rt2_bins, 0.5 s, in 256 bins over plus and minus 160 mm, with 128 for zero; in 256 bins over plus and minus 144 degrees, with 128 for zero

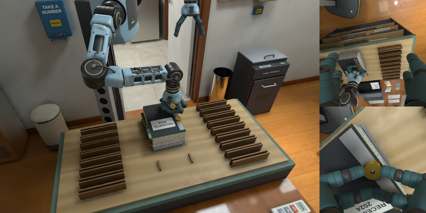R 374 -370 101, 0 1 -100, 98 -18 0, 18, tips 19 -17 108, 19 17 108, -19 5 104, -19 -5 104. L 419 -71 372, 5 -22 -97, 97 23 0, 112, tips 19 66 131, 19 -66 131, -19 -66 131, -19 66 131. Base. Camera 449 -1105 768, -14 75 -65, 99 16 -2

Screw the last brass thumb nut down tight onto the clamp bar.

0 120 134 129 128 128 96 249 128 128 128 128 128 128 128 128 128 128 128 128 128 128 128 128 128 128 0 128 128 128 128 128 128 128 128 128 128 128 128 128 128 128
